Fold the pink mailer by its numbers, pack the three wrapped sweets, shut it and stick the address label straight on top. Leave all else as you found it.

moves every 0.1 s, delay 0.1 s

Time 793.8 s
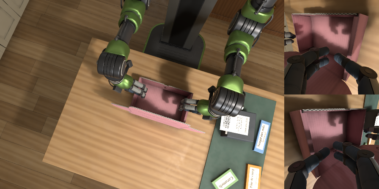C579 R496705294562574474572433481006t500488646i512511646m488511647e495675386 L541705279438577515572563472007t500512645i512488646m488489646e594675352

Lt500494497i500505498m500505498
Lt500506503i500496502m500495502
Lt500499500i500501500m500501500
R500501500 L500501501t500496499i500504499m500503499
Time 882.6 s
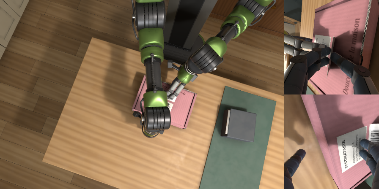C579 R514717271522590537543457579107t500438646i512563646m488563646e505656351 L526708294450567445521571568001t500507646i512490646m488488646e605679377

L512497536t500511499i500495500m500495500
Ri500489502m500489502 L516497547t500509498i500497500m500499500
Ri500487503m500487502 L516498543m500501500
Ri500485503m500485502 L511498527t500504498
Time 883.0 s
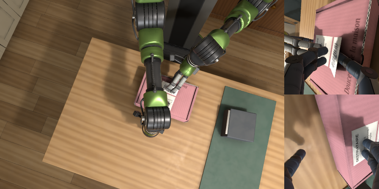C579 R515718272522590537543457579111t500438646i512567646m488567646e505657352 L529707303451567445521571567017t500518646i512485646m488483647e611679383

Ri500484503m500484502 L505499512t500502499
Ri500483502m500484502
Ri500483502m500484502 Lt500499500
Ri500483502m500483502 Lt500499500
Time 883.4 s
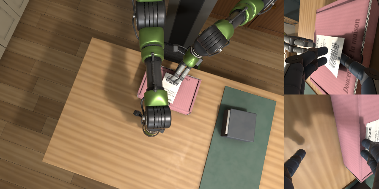C579 R515717272522590537543457579109t500439646i512565646m488565646e505657351 L531707310450567445521571567019t500520644i512485646m488484646e615678387

Ri500482502 Lt500498500
Ri500482502m500483502 Lt500498501
R499501500i500481503m500483503
R499494502m500483503 Lt500499501
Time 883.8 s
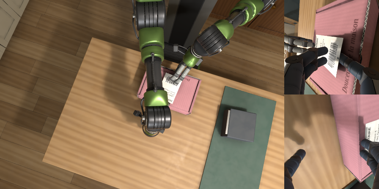C579 R515717272522590537543457579107t500438646i512564645m488563646e505656351 L532707310450567445521571568016t500518645i512485646m488484646e615678387

R500488506498501501500i500481503m500483503
R502488511498501501500
R505492517i500492501m500494501 Lt500499500
R507496520i500502500m500509499
